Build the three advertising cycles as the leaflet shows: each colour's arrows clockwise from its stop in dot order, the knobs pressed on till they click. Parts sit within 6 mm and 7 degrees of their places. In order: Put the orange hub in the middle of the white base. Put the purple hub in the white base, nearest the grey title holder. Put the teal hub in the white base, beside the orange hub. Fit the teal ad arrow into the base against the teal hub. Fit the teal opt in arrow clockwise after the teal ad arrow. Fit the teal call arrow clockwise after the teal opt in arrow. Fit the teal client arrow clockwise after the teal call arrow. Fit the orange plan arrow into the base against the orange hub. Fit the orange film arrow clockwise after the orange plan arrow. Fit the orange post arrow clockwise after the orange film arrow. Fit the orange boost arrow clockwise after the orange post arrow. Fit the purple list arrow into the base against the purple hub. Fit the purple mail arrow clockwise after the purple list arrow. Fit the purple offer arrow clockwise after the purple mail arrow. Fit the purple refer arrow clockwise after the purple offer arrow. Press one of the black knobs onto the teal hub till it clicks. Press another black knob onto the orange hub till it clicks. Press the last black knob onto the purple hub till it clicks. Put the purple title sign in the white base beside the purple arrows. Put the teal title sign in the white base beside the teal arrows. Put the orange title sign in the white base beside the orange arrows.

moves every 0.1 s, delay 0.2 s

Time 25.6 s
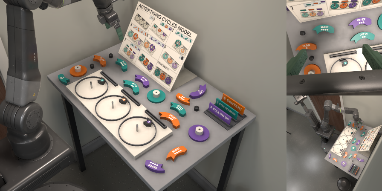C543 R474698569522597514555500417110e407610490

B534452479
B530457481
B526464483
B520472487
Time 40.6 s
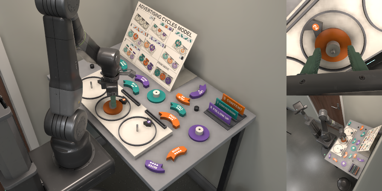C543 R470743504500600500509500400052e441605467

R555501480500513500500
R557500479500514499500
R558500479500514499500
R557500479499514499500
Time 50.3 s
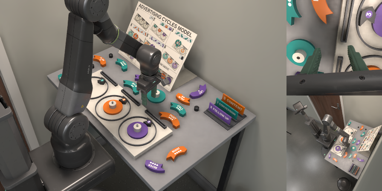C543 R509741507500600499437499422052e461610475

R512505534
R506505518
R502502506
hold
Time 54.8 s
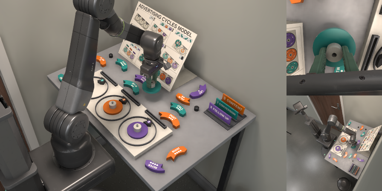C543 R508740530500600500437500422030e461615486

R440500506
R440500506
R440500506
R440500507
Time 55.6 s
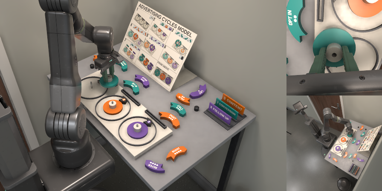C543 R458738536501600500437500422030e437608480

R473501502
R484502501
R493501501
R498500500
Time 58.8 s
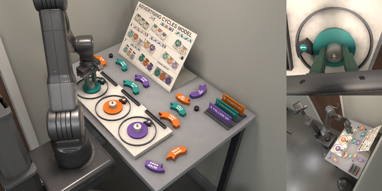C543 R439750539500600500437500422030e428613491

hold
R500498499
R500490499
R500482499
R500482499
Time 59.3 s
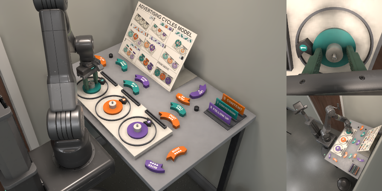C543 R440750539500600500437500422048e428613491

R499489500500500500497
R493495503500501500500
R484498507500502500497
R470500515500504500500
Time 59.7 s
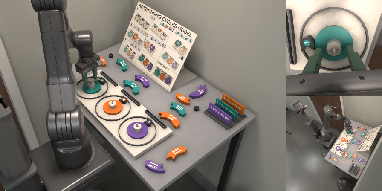C543 R439744539500600500437500422048e429611485

R458500521500506500500
R451500524500507500500
R450499524500507500500
R451499525501507501500
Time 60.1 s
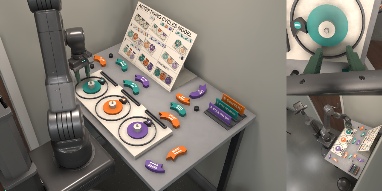C543 R427744545500600500433500426045e423612488

R454500523501507501500
R465505517500505501500
R477508511500503500500
R490505505
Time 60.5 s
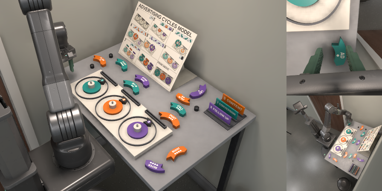C543 R406744555501600500425500433045e413617493

hold
hold
hold
R500506500500501501500
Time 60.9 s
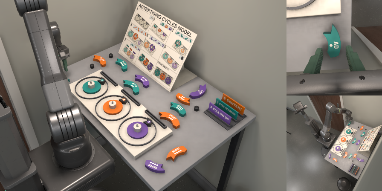C543 R400746558501600500424501435045e410619496

R500513500
R501518500500501500500
R501519499
R501516499
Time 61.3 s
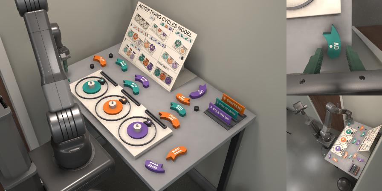C543 R400749558500600500423500436045e409620498

R501512499
R501507499
R500504499
R500501499
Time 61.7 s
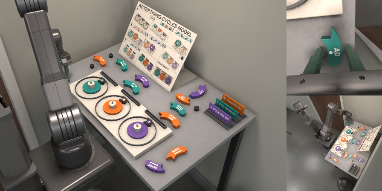C543 R400756559500600500423500436045e407624502

hold
R501499499500500500460
R501500499500500500460
R500500500500500500460
hold
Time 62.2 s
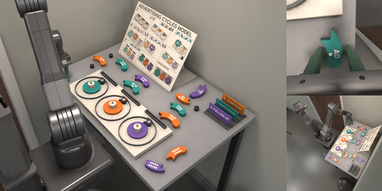C543 R400757558500600500423500436045e407624503

R501499499500500500467
R501499499
hold
hold
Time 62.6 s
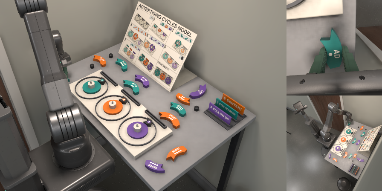C543 R400757558500600500423500436030e407624503

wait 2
R501490499
R501479499
R506466497501494500500
R512459494500486500500
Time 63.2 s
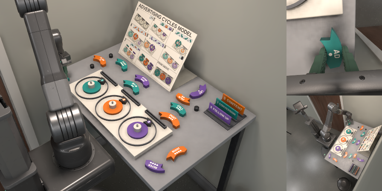C543 R400754559500600500423500436030e407624502

R522466490500474500500
R529480488500464500500
R534491486499458500500
R535497485499456500500
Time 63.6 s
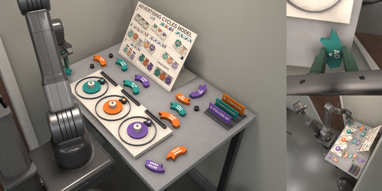C543 R407740556500600500444501417030e414616492

R536499485500456500500
R536500485500456499500
R536499485500456499500
R536500484500456499500
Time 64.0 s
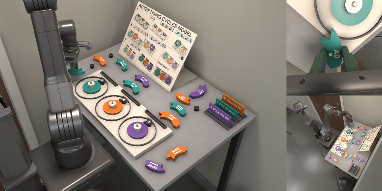C543 R422739550500600500504500400030e421612487

R536500484500455500500
R536499485500455500500
R535499485500456499500
R534500486500458499500
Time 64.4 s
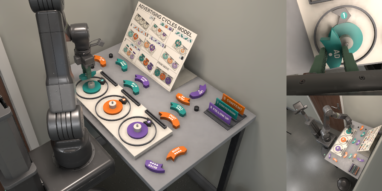C543 R437739543500600500564500423030e427610484

R529507487500464499500
R524513490500470500500
R516514492500479500500
R510511495500487500500
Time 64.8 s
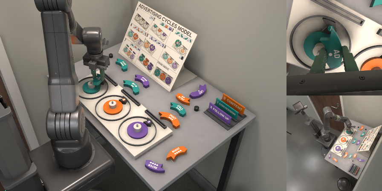C543 R450741538500600501595500470030e433609482

R505506497500494499500
hold
hold
hold
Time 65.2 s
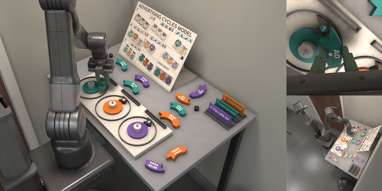C543 R454745537500600500599500487030e436611486

R499501499500501500500
R499503499500502500500
R500506499
R501508499
R501508499
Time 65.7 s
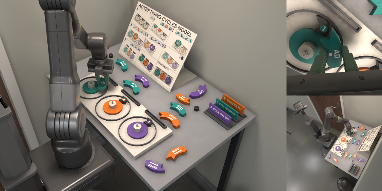C543 R454746536501600500599500485030e435611487

R500507499
R500504500500499500500
R499503501501498500500
R500504502501496500500
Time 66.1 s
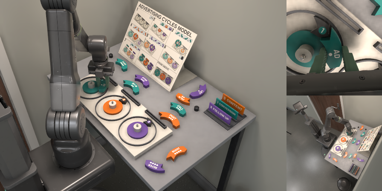C543 R454749536500600500599500485030e436613490

R500505501500495500500
R501503501
hold
hold
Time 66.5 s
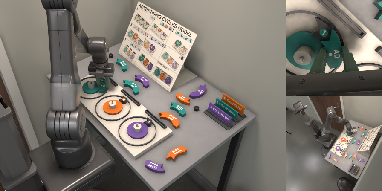C543 R454751537500600501600500490030e436614492

R500500499500500500512
hold
hold
hold
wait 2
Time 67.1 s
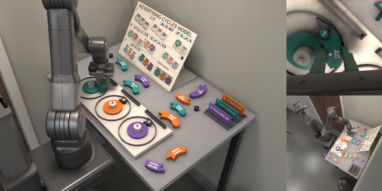C543 R454751538500600500600500491036e436614492

R500498499
R500490499
R502482499501499500500
R510481501501494500500
R521485504500487500504
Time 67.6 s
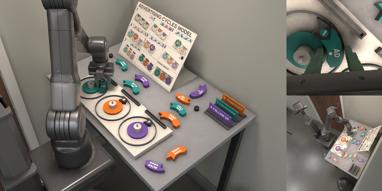C543 R454750538500600500600500491042e436613491

R538492508499477500500
R553498511499469500500
R560500513500465500500
R559501512500465500500
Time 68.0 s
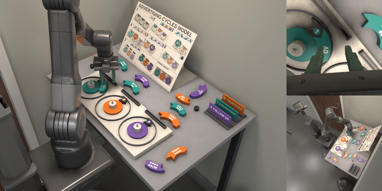C543 R463744539500600500599500510042e440612488

R546504508500472499500
R530507505500482499500
R513505502500491499500
R504502500
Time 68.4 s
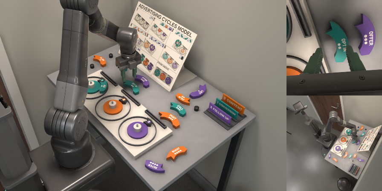C543 R486745545499600500584501555046e452616494

hold
hold
hold
R499499499
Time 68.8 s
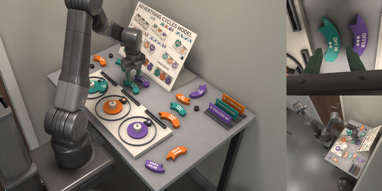C543 R490746545500600500579500561046e454618496

R498499499
hold
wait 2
R500505499
R500512498
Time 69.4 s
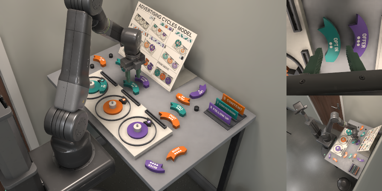C543 R489746545500600500579500561046e453618496

R499518498
R499519499
R500516499
R500512499
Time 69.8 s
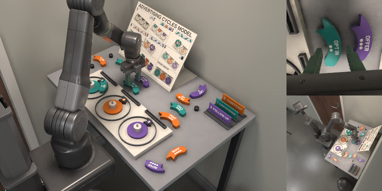C543 R489752545500600500579500561046e455620499

R500507499
R499503499
hold
R500500499
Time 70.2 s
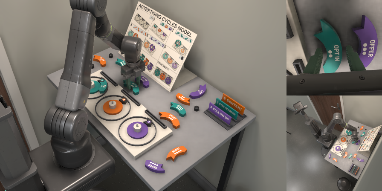C543 R489757545500600500579500561046e456623503

R500500499501500500460
R500499499500500500460
R500499499500500500460
hold
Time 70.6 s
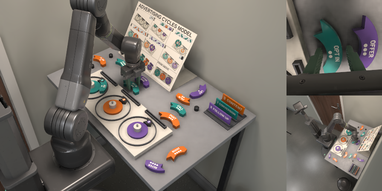C543 R489757545500600500579500561046e456623503

hold
R500499499500500500469
hold
hold
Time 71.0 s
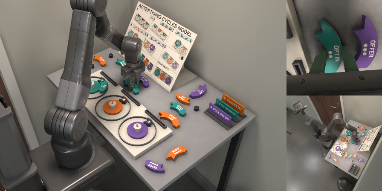C543 R489757545500600500579500561030e456623503

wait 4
R499489499
R498479498500501500500
R495470496500506500500
R489469494500514500500
R480479491500525500500
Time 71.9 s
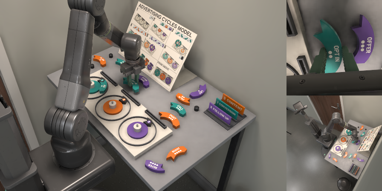C543 R489751545500600500580500560030e455621500

R472492487500534500500
R468499485500540500500
R467500485500542500500
R467500485500542501500
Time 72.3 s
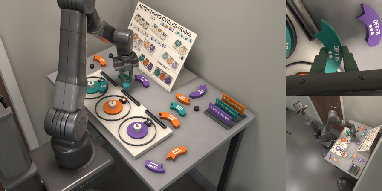C543 R480744541500600500597500523030e449615492

R467500485500543501500
R467499485500543500500
R467499485500542500500
R467499485501542501500
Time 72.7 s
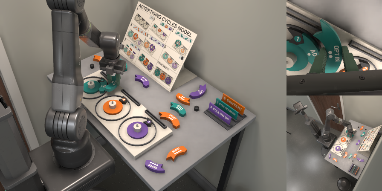C543 R466745535500600500592500462030e442612487

R467500485501543501500
R468500485500543501500
R469500486500541501500
R473499488500535501500
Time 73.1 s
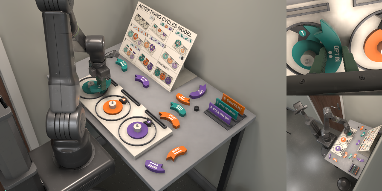C543 R451745529500600500552500415030e435609481

R478499490500528500500
R485500493500520500500
R491501496500512501500
R497501497500506501500
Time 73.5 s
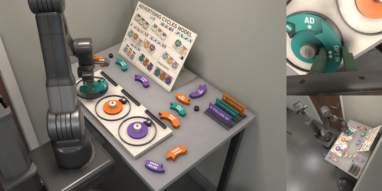C543 R440745524501600500507500400030e430607477

hold
hold
hold
hold
hold
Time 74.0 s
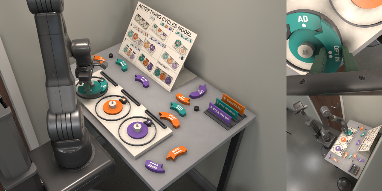C543 R439745524500600500499500400030e429607476

R501500500
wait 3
R500501499500502500500
R499503500500503500500
R499506500
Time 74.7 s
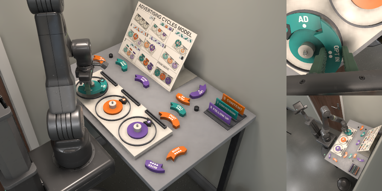C543 R439745524500600500499500400030e429607477

R500509499
R500509499
R501507499
R501504500501499500500
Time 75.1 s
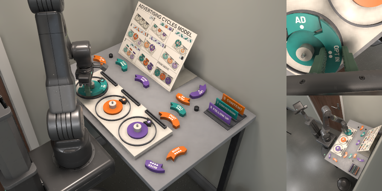C543 R439748524500600500497500400030e428608480

R502503500500498500500
R503503500500496500500
R504504499500494500500
R503503499
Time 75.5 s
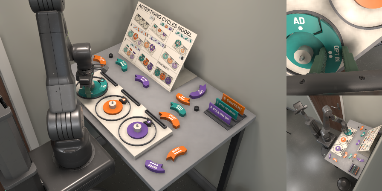C543 R439750524500600500499500400030e428609482

R501501499
hold
hold
R500500499500500500512
hold
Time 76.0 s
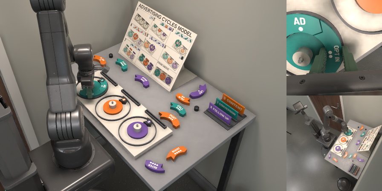C543 R440751524500600500504500400030e429610484

hold
hold
hold
hold
R501495500
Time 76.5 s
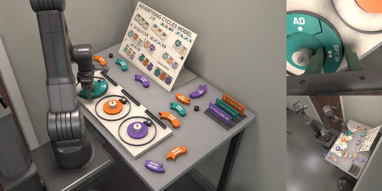C543 R440751524500600500504500400042e428610484

R501485500
R500480499
R500483498
R505490498500501500504
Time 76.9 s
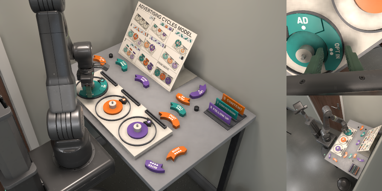C543 R440748524500600500504500400042e429609481

R514495497500503500500
R529499495500507500500
R546500492500512500500
R558500490500515500500
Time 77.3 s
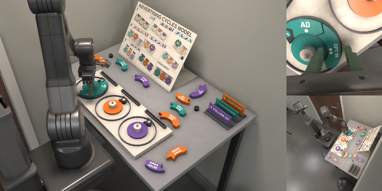C543 R444744523500600500500500400043e431607475

R563500488500516500500
R564500488500517499500
R564499488500517499500
R564499489500517499500
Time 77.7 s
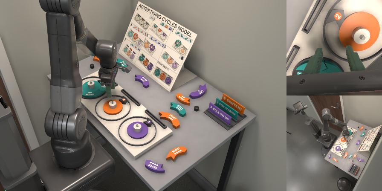C543 R468744519499600501479500402046e440607476

R564500489499517499500
R564500488499517499500
R564500488500516499500
R563500488500516499500
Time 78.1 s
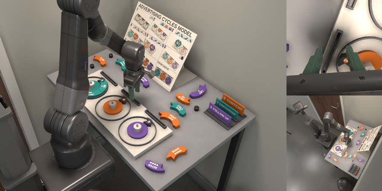C543 R495744515499600500455500411046e453610478

R563499489500517499500
R563499489499517499500
R562500489499516499500
R552502490500513499500
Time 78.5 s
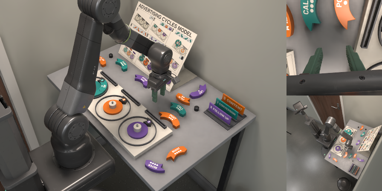C543 R522744510499600501434500424046e468614479

R537506493500510499500
R520507496500506499500
R508504498
hold
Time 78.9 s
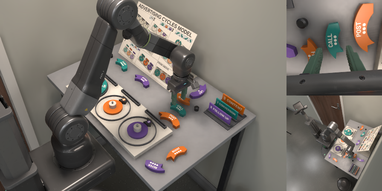C543 R541746506499600500422500437046e481620480

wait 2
R499499500
hold
R498498501
hold
